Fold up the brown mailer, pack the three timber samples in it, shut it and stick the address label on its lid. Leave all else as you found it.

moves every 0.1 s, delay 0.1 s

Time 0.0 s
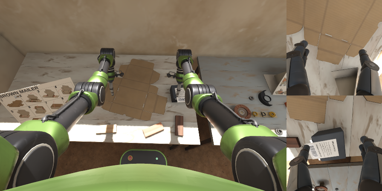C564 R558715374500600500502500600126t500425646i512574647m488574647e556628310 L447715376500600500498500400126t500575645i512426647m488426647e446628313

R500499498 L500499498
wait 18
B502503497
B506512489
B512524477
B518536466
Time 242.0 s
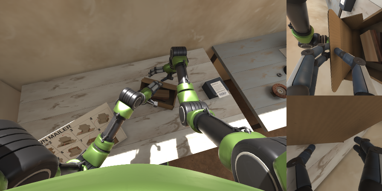C564 R522698380434575495425433499100t500441646i512558647m488558646e551640296 L520668346569524569483597483000t500507643i512487646m488495645e439655239

L499510498515500485500
Rt500501500 L499513497514500487500
L499515499512500488500m500517491
L500518501511500489500
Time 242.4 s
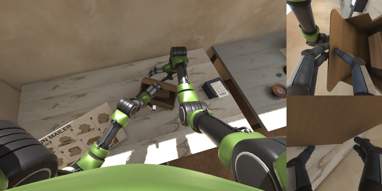C564 R522698381434575495425434498101t500440646i512558647m488558646e551640297 L520671346571499571501600500000t500505642i512486647m488493646e436654233

Rt500502500 L501519504510500490500t500484492i500521490m500519490
R500500498499501500500 L502520507508500492500
Rt500503500 L502521509506500495500t500488494i500522490m500522488
L503522511503500497500
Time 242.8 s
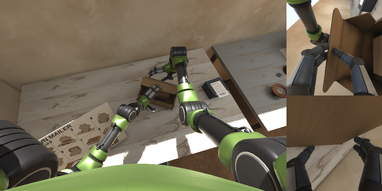C564 R522698381434575496425434498102t500439645i512558647m488558646e551640297 L520675347570486570510599510000t500502641i512487646m488490646e436654233

Rt500504500 L503521512t500489495i500519491m500525487
L504517512i500516493
R499501497499500500500 L503511509t500486492i500513494
R498501496 L502507506499500500500t500484491i500510495m500523489
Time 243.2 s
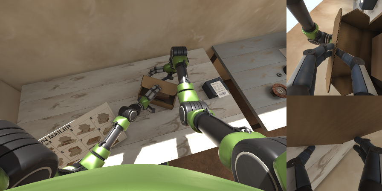C564 R522698381433574496426433499100t500441645i512558647m488558646e551640297 L521681350570482569512598513000t500506644i512493644m488489647e438655236

Rt500502501 L501503503
Ri500499500
hold
hold
R500501496502499500500 L500507503495502503500t500491496i500504498m500512495
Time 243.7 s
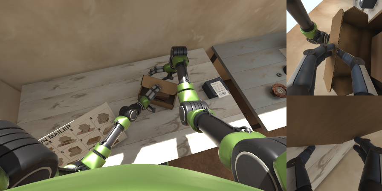C564 R522698381433574496426433500100t500441645i512558647m488558646e551640297 L521682351569481570512598514000t500507644i512493644m488488647e438655237

R502501497503499500500 L501512504492503506500t500501500i500501500m500501500
R502501497503499500500 L501516503487502511500t500502500i500499500m500499500
L500516502483499516500t500502500i500498500m500499500
L500512501479496520500t500502499i500497499m500501499
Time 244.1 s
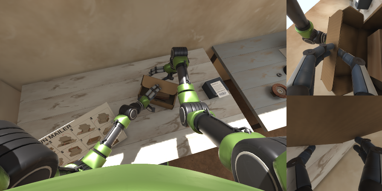C564 R523698381433574498426433498100t500442646i512559646m488558646e552641296 L521686351572495570503600504010t500511645i512490646m488478649e439655238

L500508501477494522500t500508499i500493499m500501498
R501501497501499500500i500498500 L499505501477493521500t500513499i500487500m500502497
R501501496502499501500 L499504501477493521500t500514500i500489502
R501501495505498501500i500497500 L498505497477493520500t500507501m500507497
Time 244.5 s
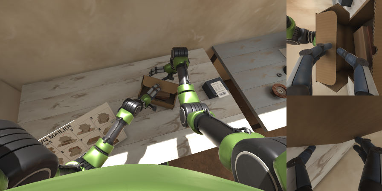C564 R523698381433574498426433496099t500442646i512559646m488558646e552641295 L521689351564527572482596480031t500523645i512479646m488471647e441656242

R501500492508496502500 L497505493477492519500t500499501i500500501m500508498
R502501489513493502500t500500499i500497501 L497507489479491516500m500505500
R502501487517491503500t500499500i500497501 L497508487482491514500i500502500m500503501
R503502485520491503500 L497512486487492510500m500502501
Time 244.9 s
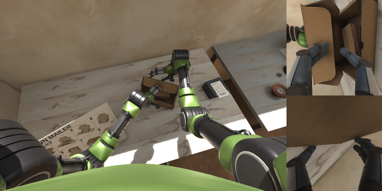C564 R523698379431573502428432487098t500443645i512558646m488558646e553645288 L520691348552552568469586459027t500523645i512479647m488478645e446656249

R502502485522491503500 L496516486492494506500t500497500i500502500m500499501
R502504485522492502500t500499500 L496519487496497503500t500494498i500505499m500501500
R502504486522492502500 L495519488t500501500i500501500m500499501
R502505488520493501500 L496518490t500502500i500499500m500498502
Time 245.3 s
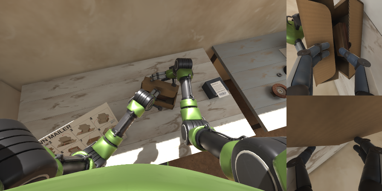C564 R523698376428568512432436464099t500441646i512558647m488558646e554651275 L518697344544561566466579450020t500519645i512482646m488481645e445656249

R502505489519494500500 L496516492
R501505491516495499500 L497513494m500496502
R501505492513495498500 L498511495
R501505493510494498500 L498509496m500494502
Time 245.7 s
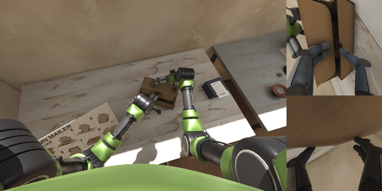C564 R524699374427565521436444448100t500441646i512558647m488558646e554654265 L517702341544561565466579449023t500521645i512480646m488483646e444656247

R502505493509493498500 L498509496
R502506493509492497500 L498509496m500493502
R502506492509492497500 L499509496m500492502
R502505494507494497500 L499507497
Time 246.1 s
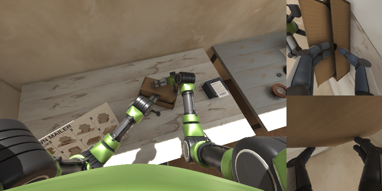C564 R524701372426564522439452437100t500441646i512558647m488558646e555654262 L517706340544561565466579449023t500521645i512480646m488483646e443656246

R501503495505496498500 Lm500491502
R501502497
Lm500491502
Lm500490502
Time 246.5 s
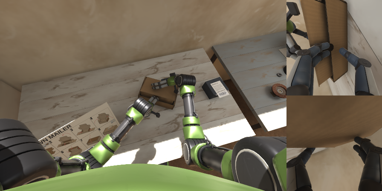C564 R525701372426564523441455433100t500441646i512558647m488558646e555654261 L517707339544561565466579449024t500521645i512480646m488481646e443656246

hold
R501503497503496498500 L499496497
R502505496508491497500 L497492490m500490502
R503508495510488496500 L495489484m500490502
R503511495509490496500 L494488480
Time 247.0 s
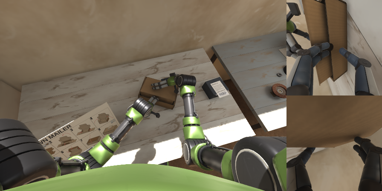C564 R525702371426564521445460427100t500441646i512558647m488558646e555655260 L516705337544561565466579449026t500521645i512480646m488476647e441656244

R502512496507493497500 L495490482m500496501
R502513496505495498500 Lm500505499
R501513497504496499500 L498496494m500507498
R502513497504497499500i500497501 Lm500507498
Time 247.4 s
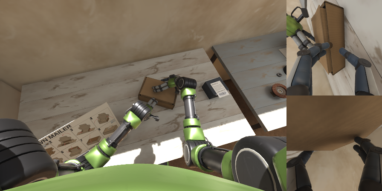C564 R526706370426564520449465421100t500441646i512558647m488558646e555655259 L515703333544561565466579449027t500521645i512480646m488476647e439655241

R501510498503498499500 L500499499m500504499
R501506498
hold
R500504498501499499500
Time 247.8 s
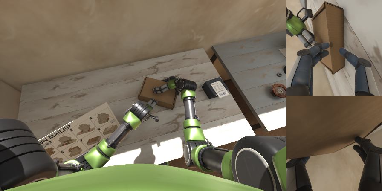C564 R526708370426564520450467420101t500441646i512559647m488558646e555655259 L514703333544562565466579449025t500521645i512480646m488479646e438655241

hold
Ri500495500
hold
R500503497
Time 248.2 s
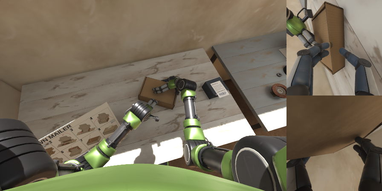C564 R526708370425563519451466420101t500441646i512560646m488558646e555655260 L515703333544562565466579449025t500521645i512480646m488479646e439655241

R501500498i500494501
R501484504498502499500
R502465510496504500500i500493502
R501449512496505501500i500496501
R505447505497504502500t500504500i500496500m500495500
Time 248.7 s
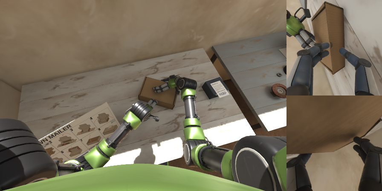C564 R526702372426564520448464422098t500441646i512554647m488558646e555654262 L514703333544562565466579449025t500521645i512480646m488479646e438655241

R526461493496509507500t500512500i500490499m500488500
R551478482494517514500i500490499m500487500
R571493474492523520500t500511500i500489500m500488500
R577501469492526523500t500512500i500488500m500488500
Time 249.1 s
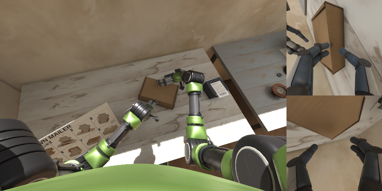C564 R536690370423558526443455431078t500451646i512545646m488547646e557655257 L515703332544562565466579449025t500521645i512480646m488479646e439655240

R578506467492526523500t500512500i500488500m500488500
R576510465492526523500t500512500i500488500m500488500
R575513465491526523500t500512500i500488500m500488500
R573516464491526523500t500512500i500489500m500488500
